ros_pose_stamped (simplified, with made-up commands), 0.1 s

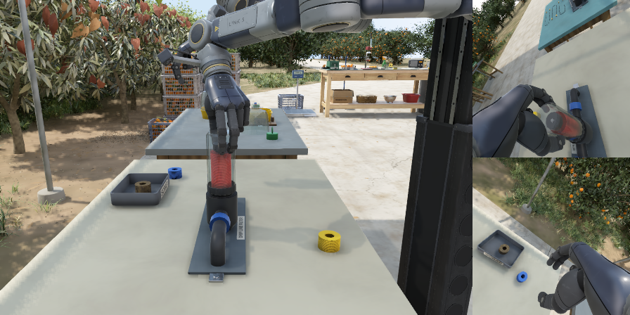R 489 -349 296, -1 0 -100, 94 -35 -1, 50, tips 15 14 124, 24 79 125, 6 80 125, -10 40 66, -21 40 59. L 514 5 191, 0 0 -100, 4 -100 0, 50, tips 15 -13 124, 24 -79 125, 6 -79 125, -10 -40 64, -21 -39 58. Base. Camera 718 706 369, -31 -91 -27, -95 32 -1
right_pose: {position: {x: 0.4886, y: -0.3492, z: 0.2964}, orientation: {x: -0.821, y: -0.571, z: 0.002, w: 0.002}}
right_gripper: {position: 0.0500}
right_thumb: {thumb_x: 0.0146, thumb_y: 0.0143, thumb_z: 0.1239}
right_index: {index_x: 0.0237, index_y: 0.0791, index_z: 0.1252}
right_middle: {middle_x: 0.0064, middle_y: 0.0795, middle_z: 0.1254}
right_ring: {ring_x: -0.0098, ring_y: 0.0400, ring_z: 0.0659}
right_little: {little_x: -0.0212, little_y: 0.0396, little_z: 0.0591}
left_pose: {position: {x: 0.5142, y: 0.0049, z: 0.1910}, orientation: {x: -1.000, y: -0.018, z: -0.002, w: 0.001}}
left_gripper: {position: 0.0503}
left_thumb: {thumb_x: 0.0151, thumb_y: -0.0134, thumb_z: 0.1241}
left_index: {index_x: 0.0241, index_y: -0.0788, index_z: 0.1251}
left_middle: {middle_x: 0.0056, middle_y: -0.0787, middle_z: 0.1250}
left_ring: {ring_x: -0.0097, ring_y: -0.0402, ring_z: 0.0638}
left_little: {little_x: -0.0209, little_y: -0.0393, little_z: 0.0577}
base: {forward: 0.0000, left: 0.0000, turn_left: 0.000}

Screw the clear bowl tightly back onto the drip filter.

right_pose: {position: {x: 0.4886, y: -0.3488, z: 0.2965}, orientation: {x: -0.821, y: -0.571, z: 0.002, w: 0.001}}
right_gripper: {position: 0.0496}
right_thumb: {thumb_x: 0.0146, thumb_y: 0.0143, thumb_z: 0.1240}
right_middle: {middle_x: 0.0064, middle_y: 0.0796, middle_z: 0.1254}
right_ring: {ring_x: -0.0098, ring_y: 0.0399, ring_z: 0.0658}
right_little: {little_x: -0.0209, little_y: 0.0396, little_z: 0.0593}
left_pose: {position: {x: 0.5146, y: 0.0058, z: 0.1913}, orientation: {x: -0.989, y: 0.147, z: -0.001, w: 0.002}}
left_gripper: {position: 0.0353}
left_thumb: {thumb_x: 0.0197, thumb_y: -0.0626, thumb_z: 0.1063}
left_index: {index_x: 0.0210, index_y: -0.0530, index_z: 0.1193}
left_middle: {middle_x: 0.0053, middle_y: -0.0529, middle_z: 0.1161}
left_ring: {ring_x: -0.0097, ring_y: -0.0402, ring_z: 0.0609}
left_little: {little_x: -0.0200, little_y: -0.0393, little_z: 0.0555}
